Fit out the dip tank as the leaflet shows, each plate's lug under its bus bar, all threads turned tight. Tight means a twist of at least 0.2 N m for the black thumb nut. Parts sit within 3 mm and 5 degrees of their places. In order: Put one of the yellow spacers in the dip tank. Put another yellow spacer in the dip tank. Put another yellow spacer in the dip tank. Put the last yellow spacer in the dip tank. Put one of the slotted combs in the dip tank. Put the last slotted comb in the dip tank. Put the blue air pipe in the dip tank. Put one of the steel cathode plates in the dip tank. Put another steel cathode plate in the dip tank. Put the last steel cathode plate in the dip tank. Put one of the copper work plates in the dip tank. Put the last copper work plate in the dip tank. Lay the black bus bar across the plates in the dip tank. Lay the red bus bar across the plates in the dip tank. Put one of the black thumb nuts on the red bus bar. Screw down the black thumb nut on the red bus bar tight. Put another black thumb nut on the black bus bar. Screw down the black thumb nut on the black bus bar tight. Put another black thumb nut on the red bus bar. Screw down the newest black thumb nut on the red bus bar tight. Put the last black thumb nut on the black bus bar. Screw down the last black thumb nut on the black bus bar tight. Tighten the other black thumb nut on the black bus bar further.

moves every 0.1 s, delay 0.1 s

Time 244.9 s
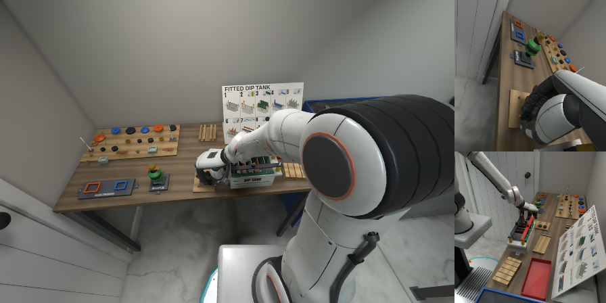C549 R484670356500600500409500542015t521547676i534583678m509583677r486557589l470556580e536534276

R501452500m499490496r500501496l500501497
R501445500
R501444500r499501496l500501497
R505453504
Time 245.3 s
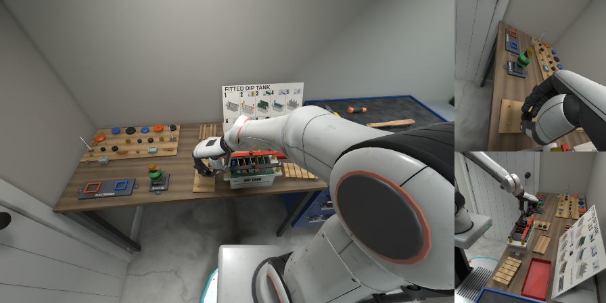C549 R484651356500600501409500542015t521547676i534583678m508583677r487558584l470558576e540532263

R512465509499498500500r499501497l500501497
R523479519499495500500
R531489527499493500500r500502498l500501498
R532493528499488500500
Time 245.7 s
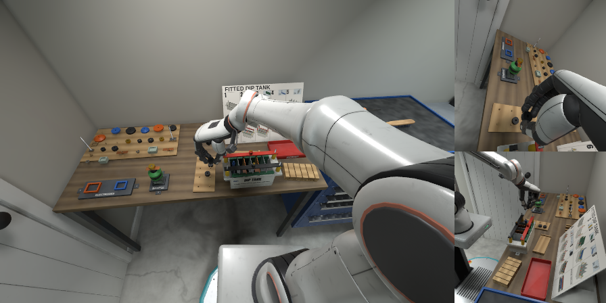C549 R489635361500600501408499539015t521547676i534583678m508583677r486558581l469559573e541532259

R529492525500484499500
R521494518500486499500r499502499
R513498510500491499500
R506500504
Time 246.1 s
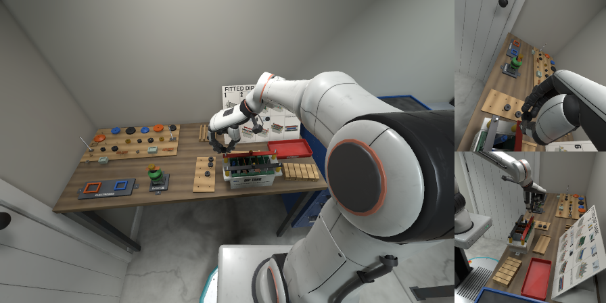C549 R500632371500600501402500521015t521547676i534583678m508583677r486560579l469559572e540533272

hold
R501499499
hold
R501500499499500501500
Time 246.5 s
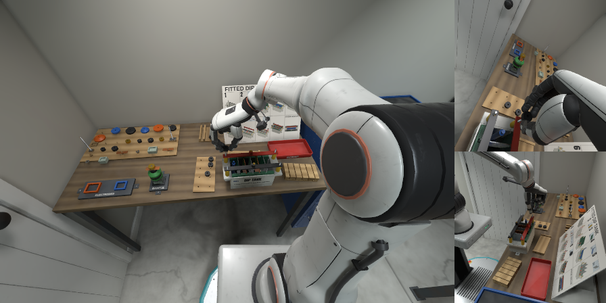C549 R502632372500600501401500517015t521547676i534583678m508583677r485561579l469559572e540533274

R501504500498500502500
R501508501497500503500
R501508501498500503500
R501506500
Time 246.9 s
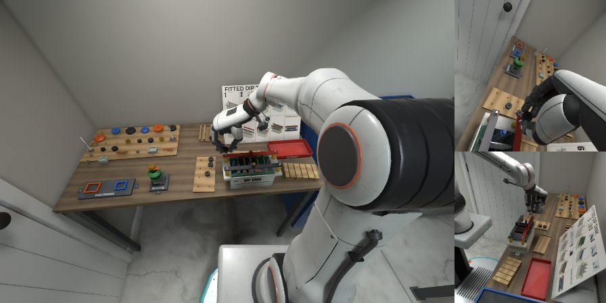C549 R502634372497600498402498517015t521547676i534583678m508583677r485561579l469559572e540534277

R501504499
R500504499
R500505499
R501506499
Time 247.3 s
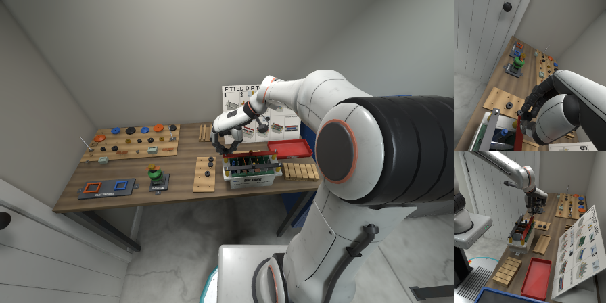C549 R502637372497600498402497517015t521547676i534583678m508583677r485561579l469559572e540534278

R501508499
R501508499
hold
R501500499
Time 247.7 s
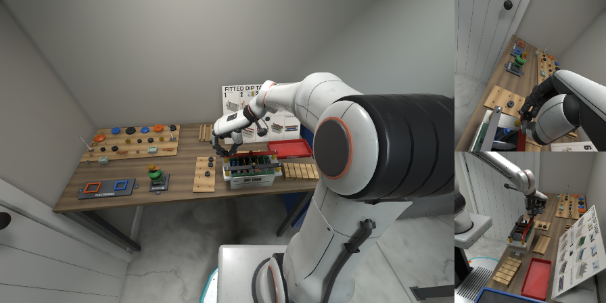C549 R502640372496600497402497517015t521547676i534583678m508583677r485561579l469559572e540534280

hold
Rt502522493i497487495m500491497
Rt501517495i498490496m500493497
Rt500506499i499497499m500498499
Rt500499500i500501500m500500499
Rt500499500i500501500m500501500
Rt500498500i500502500m500501500
Rt500498500i500502500m500502500
Rt500495500i500506500m500506500r500499502l500499502
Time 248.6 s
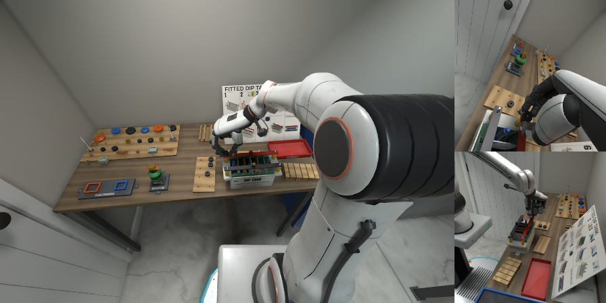C549 R502640372497600498402497517020t520544676i534586678m508585677r485561579l469559572e540534280

R500500499t501496500i500507500m500507501
Rt501498500i500505500r500497509l501497507
Rr500498506l501498504
R500499499i499500500r501496506l501498508
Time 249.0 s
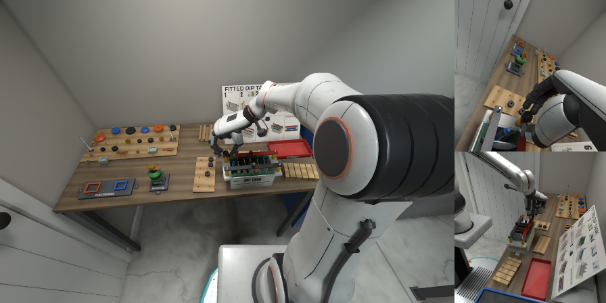C549 R502640372497600498402497517030t521540676i534592678m508592678r486558585l469557577e540534280

R496498499502500502500r501498505
R491497499503500503500l501499506
R489497494503500502500m501500500r500500503
R488498489r499501502
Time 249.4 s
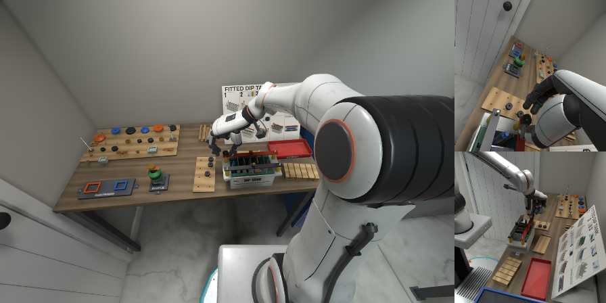C549 R500640372495600500402495517033t521538677i533592678m508592678r487556591l469556583e540534279

R485499490t502508499r499501502
R482499496t502511499
R482499504t500513498
R485499511t497514498
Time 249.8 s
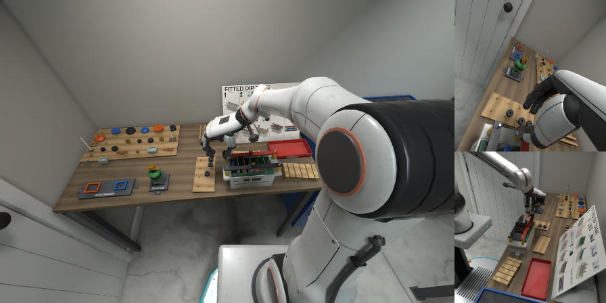C549 R494640369494600501402494517038t525533678i533592678m509592678r486557593l470555585e539534276

R494500516t495508498
R502500516t495504499
R509500512t498498500
R514499508t499495501
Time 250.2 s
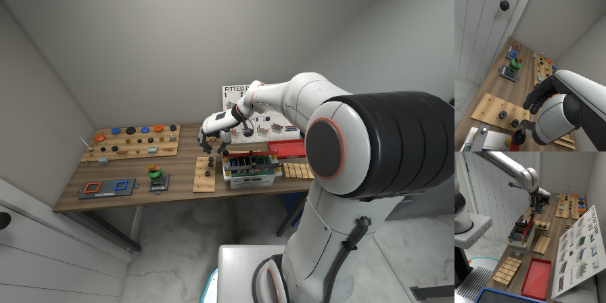C549 R491640375494600501402494517023t521548675i533592678m509592678r486557593l470555585e538535281

R517499501t500493501
R519500495t500490502
R515500487t503487503
R509500482t505486503
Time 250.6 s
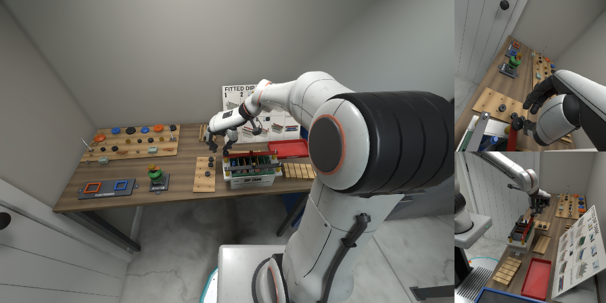C549 R497639377494600502402493517021t517549674i533592678m509592678r486557593l470555585e540535281

R500501480t509490503
R491501483t510498501
R485500489t508503500
R483499496t504506499
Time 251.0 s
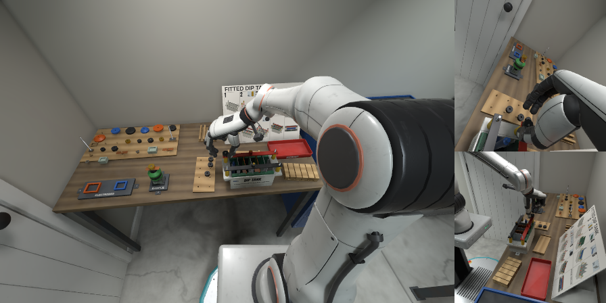C549 R496640370494600502402494517040t523531678i533592678m509592678r486557593l470555585e540534276

R484499504t501508499
R487499510t498509499
R494499514t496507499
R502499516t493506499
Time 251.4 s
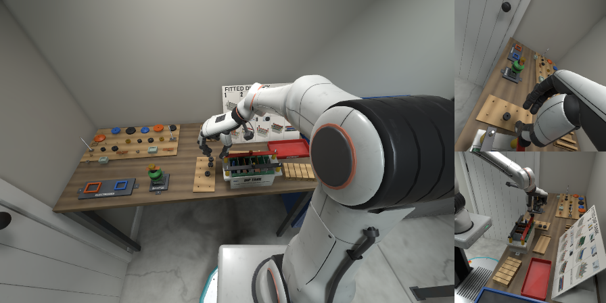C549 R490640372494600501402494517032t530539677i533592678m509592678r486557593l470555585e539534278

R510500514t491503499
R516500509t492499500
R519500502t493495501
R519500495t496491502
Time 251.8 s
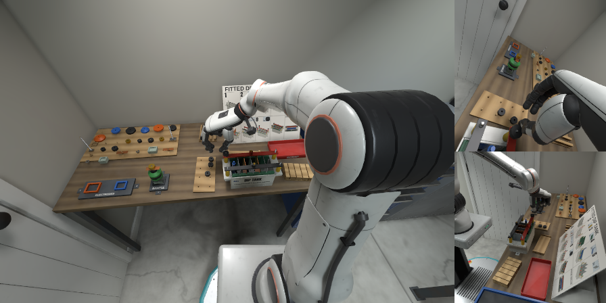C549 R494639377494600501402494517021t520550675i533592678m509592678r486557593l470555585e539535282

R515501488t499488502
R510501483t503487502
R501501480t507489502
R492500481t511495502
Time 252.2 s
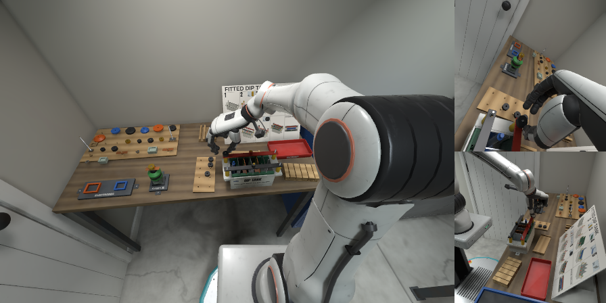C549 R499639373494600502402494517034t512537676i533592678m509592678r486557593l470555585e540534279

R486500488t511501501
R483500495t509507500
R483500504t505511499
R486499510t501513498
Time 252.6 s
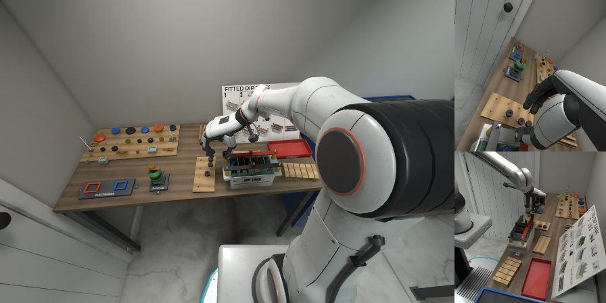C549 R493640370494600501402494517040t526531678i533592678m509592678r486557593l470555585e539534276

R494499514t497511498
R502499516t494508499
R510500513t494503500
R515500508t494499500
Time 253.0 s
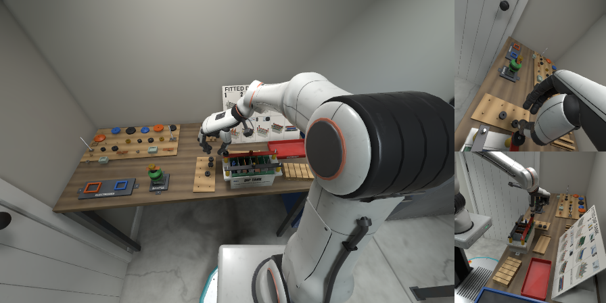C549 R491639376494600501402494517024t525547676i533592678m509592678r486557593l470555585e538535281

R518500501t495495501
R518500495t497491502
R515500488t499488503
R510501482t503485503
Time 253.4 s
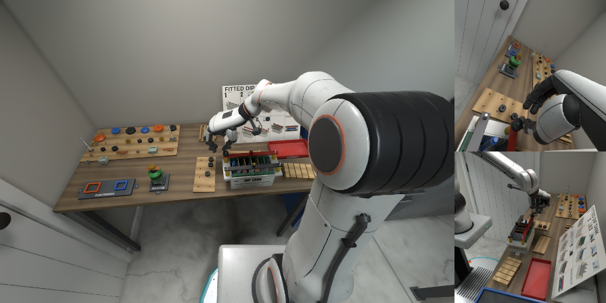C549 R497639376494600502402493517020t516551674i533592678m509592678r486557593l470555585e540535281

R501501479t507485503
R492501481t512491502
R485501488t512500501
R482500495t509506500
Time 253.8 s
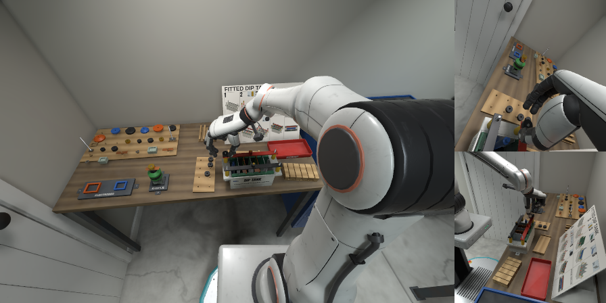C549 R497639370494600502402494517040t517531678i533592678m509592678r486557593l470555585e540534276

R483499503t504509499
R487499510t500511498
R494499514t497511498
R501499516t494508498
